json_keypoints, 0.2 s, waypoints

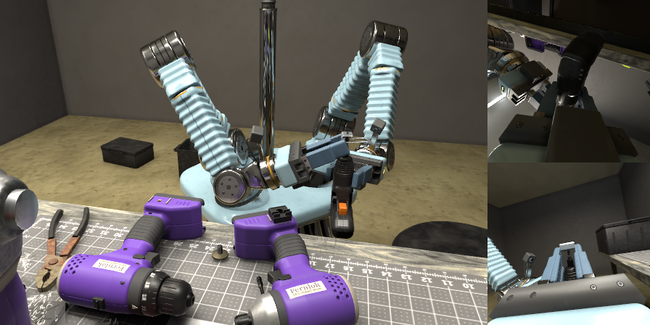R 503 -179 86, 55 71 43, 79 -62 1, 25. L 510 -172 24, 45 -88 16, 89 46 0, 41. Camera 1037 -686 366, -80 45 -40, 49 87 -1
{"right": {"points": [436.5, -264.7, 34.2, 485.3, -165.4, 85.8, 520.4, -192.9, 86.3]}, "left": {"points": [456.4, -66.3, 4.3, 537.6, -157.7, 24.1, 483.0, -185.7, 24.0]}}

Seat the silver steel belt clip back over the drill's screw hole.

{"right": {"points": [435.5, -265.5, 35.9, 495.1, -173.2, 85.0, 510.9, -185.5, 85.0]}, "left": {"points": [454.2, -67.6, 3.8, 531.7, -160.9, 23.1, 485.6, -184.5, 24.6]}}
